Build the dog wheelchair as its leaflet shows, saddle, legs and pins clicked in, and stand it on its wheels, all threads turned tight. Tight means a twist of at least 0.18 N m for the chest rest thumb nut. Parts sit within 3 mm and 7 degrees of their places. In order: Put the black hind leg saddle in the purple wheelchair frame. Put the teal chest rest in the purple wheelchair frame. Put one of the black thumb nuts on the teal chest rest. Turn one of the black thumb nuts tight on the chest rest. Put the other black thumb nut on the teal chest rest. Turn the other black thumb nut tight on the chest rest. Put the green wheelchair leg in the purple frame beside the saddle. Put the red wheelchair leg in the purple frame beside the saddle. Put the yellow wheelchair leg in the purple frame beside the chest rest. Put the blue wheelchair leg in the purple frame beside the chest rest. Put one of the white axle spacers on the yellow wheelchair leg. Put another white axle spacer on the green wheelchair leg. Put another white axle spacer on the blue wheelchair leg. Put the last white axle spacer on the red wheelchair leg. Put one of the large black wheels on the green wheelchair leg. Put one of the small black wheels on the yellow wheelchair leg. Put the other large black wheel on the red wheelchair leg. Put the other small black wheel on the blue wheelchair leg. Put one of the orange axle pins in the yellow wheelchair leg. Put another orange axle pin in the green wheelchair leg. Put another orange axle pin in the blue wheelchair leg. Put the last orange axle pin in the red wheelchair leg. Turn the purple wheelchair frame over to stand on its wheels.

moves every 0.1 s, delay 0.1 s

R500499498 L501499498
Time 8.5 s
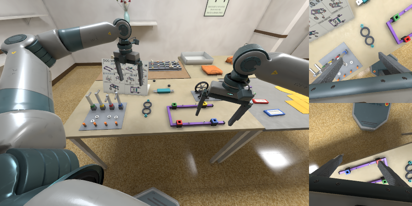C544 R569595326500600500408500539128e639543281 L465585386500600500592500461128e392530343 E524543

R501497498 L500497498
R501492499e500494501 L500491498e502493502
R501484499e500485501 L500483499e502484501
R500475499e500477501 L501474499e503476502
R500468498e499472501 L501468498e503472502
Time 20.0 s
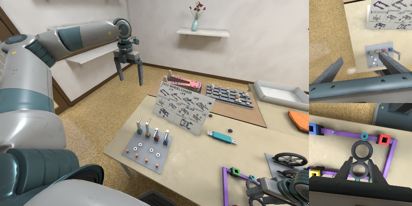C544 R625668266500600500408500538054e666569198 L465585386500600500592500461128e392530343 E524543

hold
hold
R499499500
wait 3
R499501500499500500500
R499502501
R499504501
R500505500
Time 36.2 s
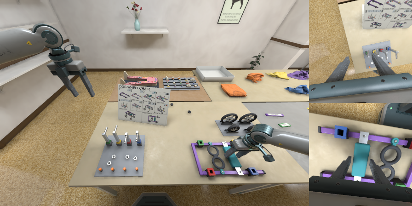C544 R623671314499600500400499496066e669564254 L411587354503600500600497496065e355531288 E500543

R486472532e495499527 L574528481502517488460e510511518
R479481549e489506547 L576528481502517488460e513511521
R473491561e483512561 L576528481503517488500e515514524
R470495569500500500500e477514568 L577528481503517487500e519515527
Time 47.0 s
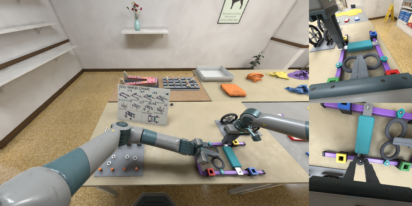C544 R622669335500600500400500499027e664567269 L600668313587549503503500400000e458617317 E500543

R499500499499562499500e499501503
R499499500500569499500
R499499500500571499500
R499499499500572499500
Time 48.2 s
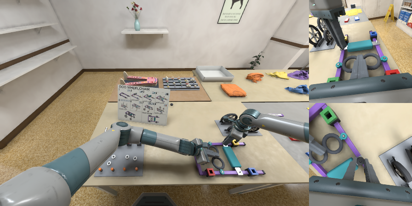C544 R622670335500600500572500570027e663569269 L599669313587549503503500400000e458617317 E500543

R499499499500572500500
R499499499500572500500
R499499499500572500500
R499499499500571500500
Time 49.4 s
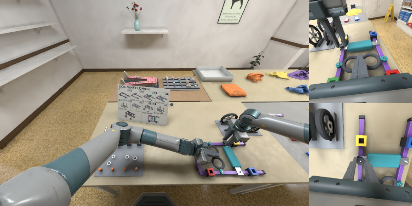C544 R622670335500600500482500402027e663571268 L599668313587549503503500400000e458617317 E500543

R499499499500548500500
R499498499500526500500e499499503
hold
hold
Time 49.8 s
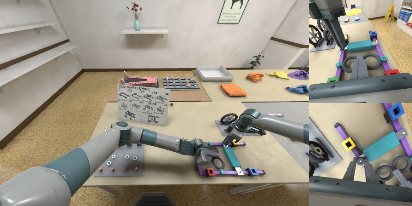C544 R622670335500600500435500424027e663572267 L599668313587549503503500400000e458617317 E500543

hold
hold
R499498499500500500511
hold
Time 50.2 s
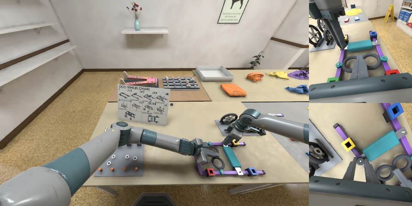C544 R622670335500600500434500425027e663571268 L599668313587549503503500400000e458617317 E500543

hold
R500500500
R500500500500487500500
R499500500500465500500
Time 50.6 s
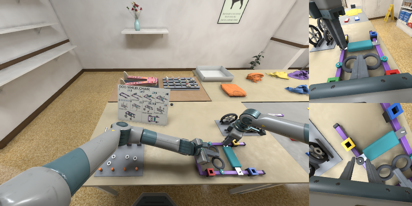C544 R622670335500600500434500425038e664571268 L600668313587549503503500400000e458617317 E500543

R499499499500444500500
R499499499500433500500
R500499499500429500500
R500499499500428500500e499497504
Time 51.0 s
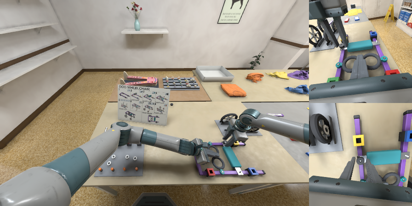C544 R622670335500600500491500400038e663571268 L600668313587549503503500400000e458617317 E500543

R500499500500428500500
R499499500500428500500
R499499500500428500500
R499499499500428500500
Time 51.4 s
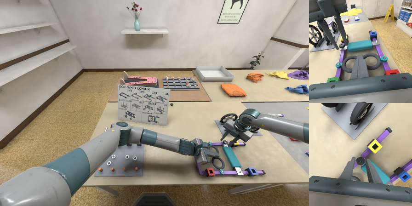C544 R622670335500600500568500427038e663570268 L600668313587549503503500400000e458617317 E500543

R500499499500428501500
R500499499500428501500e499497504
R500499499500428500500
R499499499500428500500
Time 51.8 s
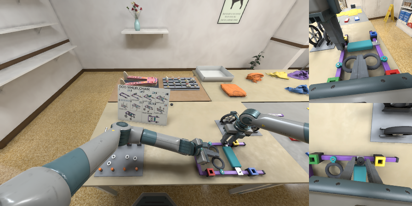C544 R623670335500600499600500503038e663570268 L600668313587549503503500400000e458617317 E500543

R499499499500428500500
R499499499500429500500
R499499500500429500500
R500499499500428500500e499497504
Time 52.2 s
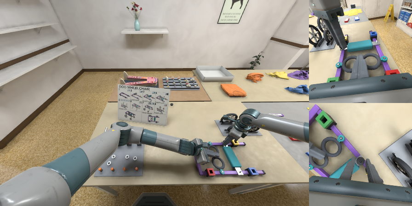C544 R622670335500600500556500583038e663569269 L600668313587549503503500400000e458617317 E500543

R500499499500428501500
R500499499500428501500
R500499499499428500500
R499499500500428500500
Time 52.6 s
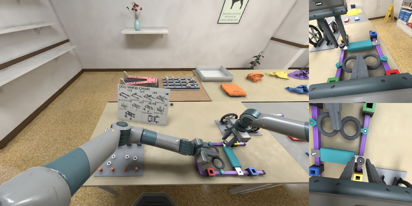C544 R623670335500600500486500599038e664568269 L600668313587549503503500400000e458617317 E500543

R499499500500428500500
R499499499500428500500
R499499499500428500500e499497504
R499499499500428500500
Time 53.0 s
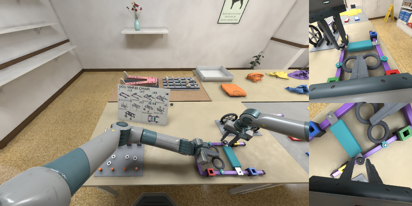C544 R622670335500600500416500555038e664568269 L600668313587549503503500400000e458617317 E500543

R499499500500428500500
R500500499500428500500
R500500499500441500500
R500499499500463500500
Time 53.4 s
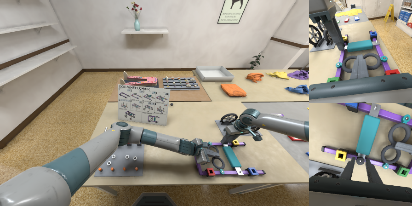C544 R622670335500600500406500466038e663567270 L600668313587549503503500400000e458617317 E500543

R499499499500484500462
hold
hold
hold
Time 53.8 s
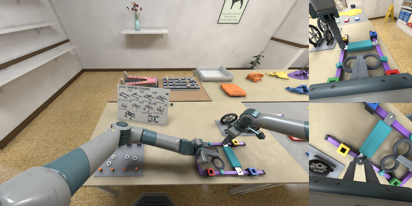C544 R623670335500600500411500453027e663567270 L600668313587549503503500400000e458617317 E500543

R499499499500513500500
R499499499500535500500
R499499499500556500500e499501502
R499499499500568499500
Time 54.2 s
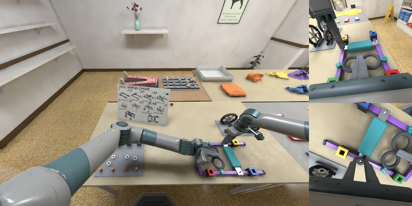C544 R622670335500600500403500474027e663567269 L599668313587549503503500400000e458617317 E500543

R499499500500571499500
R499499500500572499500
R499499499500572500500e499501502
R499499499500572500500
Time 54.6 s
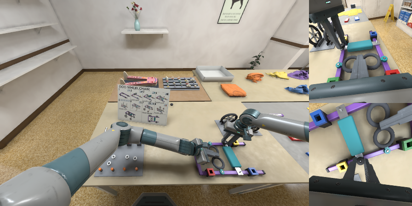C544 R622670335500600500416500554027e663568269 L599668313587549503503500400000e458617317 E500543

R499499499500572500500
R499499499500572500500
R499499499500572499500
R499499499500572500500
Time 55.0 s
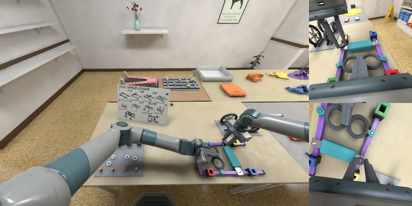C544 R622670335500600500484500599027e663568269 L599668313587549503503500400000e458617317 E500543

R499499499500572500500e499502502
R499499499500572500500
R499499499500572500500
R499499499500572500500
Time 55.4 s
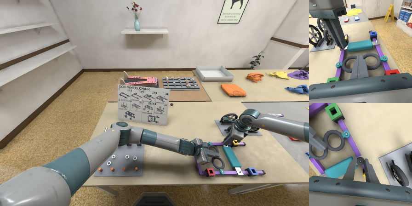C544 R622670335500600500571500570027e663569269 L599668313587549503503500400000e458617317 E500543

R499498499500572500500
R499498499500572500500e499501502
R499498499500572500500
R499498499500572500500
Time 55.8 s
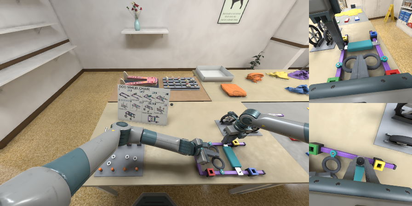C544 R622670335500600500600500504027e663570268 L599668313587549503503500400000e458617317 E500543

R499498499500572500500
R499498499500572500500
R499498499500573500500
R499498499500573500500e499501502
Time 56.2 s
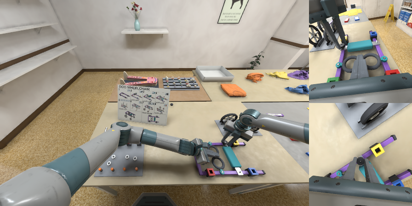C544 R622670335500600500569500428027e663570268 L599668313587549503503500400000e458617317 E500543

R499498499500572500500
R499498499500572500500
R499498499500572500500
R499498499500572500500
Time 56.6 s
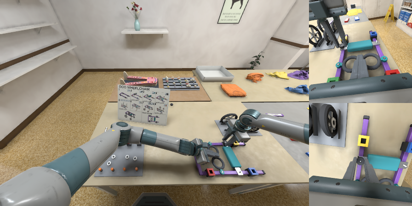C544 R622670335500600500492500400027e663571268 L599669313587549503503500400000e458617317 E500543

R499498499499559500500
R499498499499537500500
hold
R499498499500505500500
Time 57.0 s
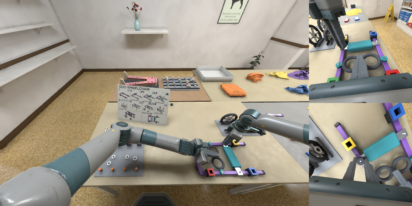C544 R622670335500600500434500425027e663572267 L599669313587549503503500400000e458617317 E500543

hold
hold
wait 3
R499498499500500500511
hold
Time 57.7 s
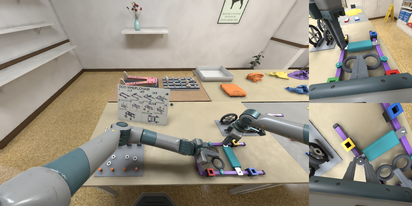C544 R622670335500600500433500425028e663572267 L599669313587549503503500400000e458617317 E500543

hold
hold
R500499500500487500500e499498504
R500499500500465500500
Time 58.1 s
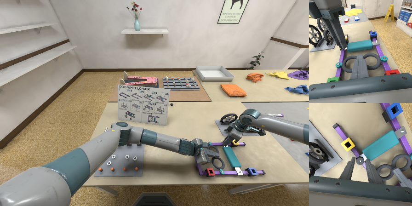C544 R622670335500600500433500425038e664572267 L600669313587549503503500400000e458617317 E500543

R499499500500444500500
R499500499500433500500
R499499499500429500500
R500499499500428500500e500497502
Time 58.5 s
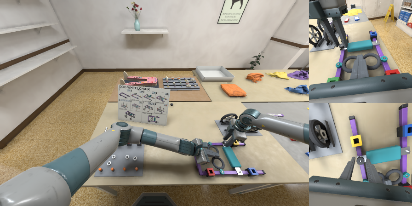C544 R622670335500600500480500402038e663571268 L600669313587549503503500400000e458617317 E500543

R500499499500428500500
R500499500500428500500
R499499499500428500500
R499499500500428500500
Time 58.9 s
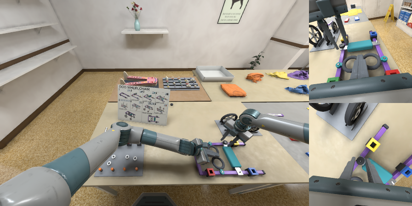C544 R623670335500600499560499420038e663570268 L600668313587549503503500400000e458617317 E500543

R499499499500428501500e500497502
R500499499500428501500
R500499499500428501500
R500499500500428500500
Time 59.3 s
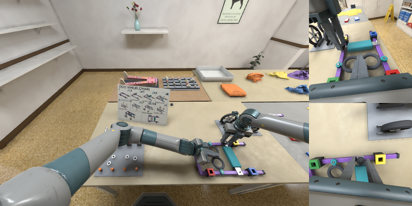C544 R622670335500600499600500491038e664569269 L600668313587549503503500400000e458617317 E500543

R499499499500429500500
R499499500500428500500e499498504
R499499499500428500500
R499499500500428501500
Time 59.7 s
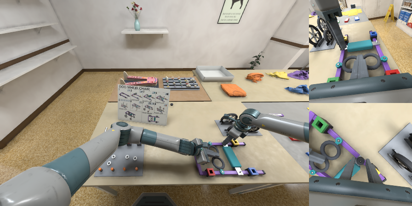C544 R622670335500600499573500569038e663569269 L600668313587549503503500400000e458617317 E500543

R499499499500428500500
R500499499500428500500
R500499499500428500500e499497504
R500499499500428500500
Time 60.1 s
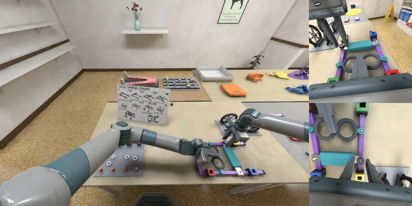C544 R622670335500600500497500600038e664568269 L600668313587549503503500400000e458617317 E500543

R499499500500428500500
R499499499499428500500
R499499499499429500500
R500499499500429500500
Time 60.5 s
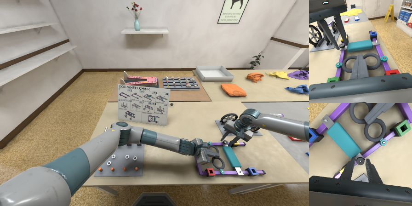C544 R622670335500600500423500564038e664567269 L600668313587549503503500400000e458617317 E500543

R500499500500428501500e499496504
R500499499500428500500
R499499500500441500500
R499499499500463500500
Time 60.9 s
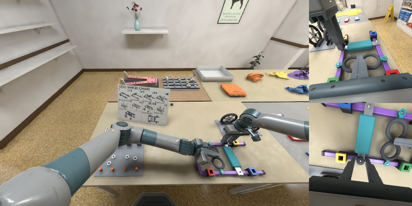C544 R623670335500600500401500485038e663566270 L600668313587549503503500400000e458617317 E500543

R499500499500484500462
hold
hold
hold
